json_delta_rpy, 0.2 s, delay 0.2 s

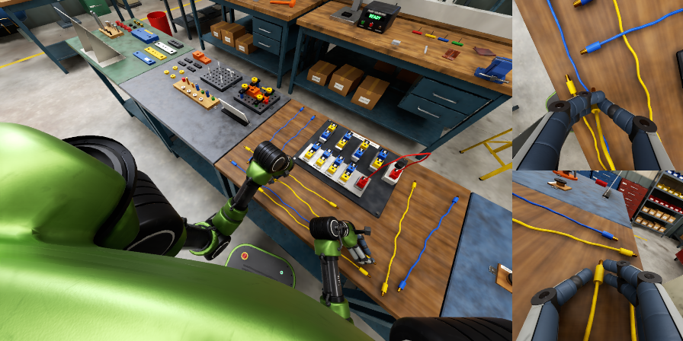R 295 -336 18, -28 -86 -44, -92 10 38, 15, tips 0 -16 145, 12 16 146, -12 16 147. L 440 79 82, 5 14 -99, 71 -70 -7, 0, tips 0 8 144, 12 1 143, -12 -14 147. Base. Head 22 59. Camera 94 25 719, 47 19 -86, 37 -93 0

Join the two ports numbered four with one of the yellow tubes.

{"right": {"grip": 0.14}, "left": {"position": {"x": -0.3, "y": -0.4, "z": -0.4}}}
